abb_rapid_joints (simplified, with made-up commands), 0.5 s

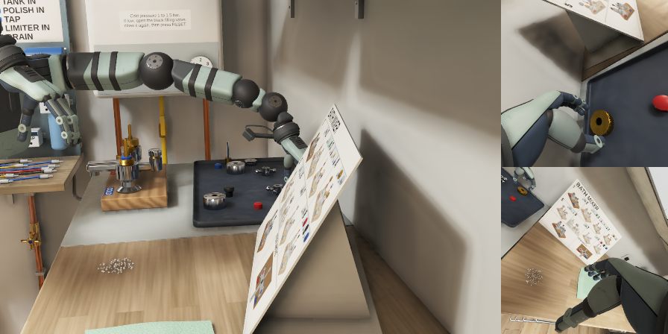R joints 158 51 61 137 73 -9 -7, 402 -210 248, 0 0 -100, 100 0 0, 81, tips 13 -10 103, 18 89 104, 3 90 105, -11 90 102. L joints 96 20 36 32 11 -39 -64, 716 265 43, 1 0 -100, -86 51 -1, 50, tips 13 -8 105, 20 -70 106, 5 -71 105, -9 -34 55. Torso joints 766. Base. Camera 969 -973 433, -28 92 -26, 96 28 -2
T_ROB_R: MoveAbsJ [157.7,50.9,60.7,137.2,73.1,-9.2,-7.3], v10, fine, tool0;
T_ROB_R: g_MoveTo 80.6;
T_ROB_R: Set_thumb [12.5,-10.3,103.3];
T_ROB_R: Set_index [17.8,89.0,104.3];
T_ROB_R: Set_middle [3.3,89.6,105.3];
T_ROB_R: Set_ring [-10.5,89.9,102.2];
T_ROB_L: MoveAbsJ [96.1,19.9,36.0,32.0,10.6,-39.4,-63.6], v10, fine, tool0;
T_ROB_L: g_MoveTo 49.8;
T_ROB_L: Set_thumb [12.9,-8.0,104.6];
T_ROB_L: Set_index [20.2,-70.2,105.7];
T_ROB_L: Set_middle [5.1,-70.6,105.1];
T_ROB_L: Set_ring [-8.6,-34.0,55.2];
Set_torso [766.3];
Set_base [0.0,0.0,0.0];

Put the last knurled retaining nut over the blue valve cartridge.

T_ROB_L: MoveAbsJ [93.3,19.4,36.4,31.7,9.2,-37.3,-63.3], v60, fine, tool0;
T_ROB_L: g_MoveTo 38.9;
T_ROB_L: Set_thumb [12.9,-14.0,104.6];
T_ROB_L: Set_index [20.2,-66.2,105.7];
T_ROB_L: Set_middle [5.1,-64.7,105.1];
T_ROB_L: Set_ring [-8.6,-34.0,55.3];
